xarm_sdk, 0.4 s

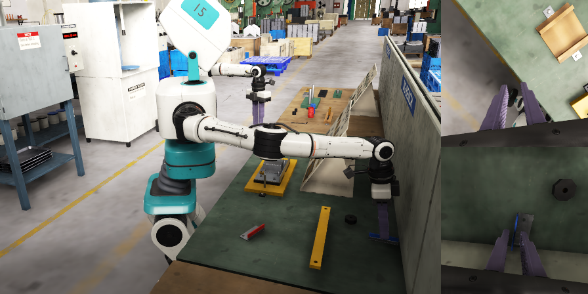R 605 -490 38, 15 -8 -99, 45 89 0, 22. L 378 372 117, 0 0 -100, 58 -81 0, 26. Base. Camera 82 -1355 668, 5 93 -36, 100 -7 -3
right.set_servo_cartesian([604.9, -489.6, 38.4, 180.0, 9.7, 153.0])
right.set_gripper_position(144)
left.set_servo_cartesian([377.5, 372.3, 116.7, -180.0, 0.1, 35.6])
left.set_gripper_position(173)
base.move(0.0, 0.0, 0.0)

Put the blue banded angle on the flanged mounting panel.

right.set_servo_cartesian([604.4, -489.7, 18.8, 180.2, 9.9, 152.9])
right.set_gripper_position(0)
left.set_servo_cartesian([377.4, 372.2, 116.9, -180.0, 0.1, 35.6])
base.move(0.1, -0.1, 0.0)
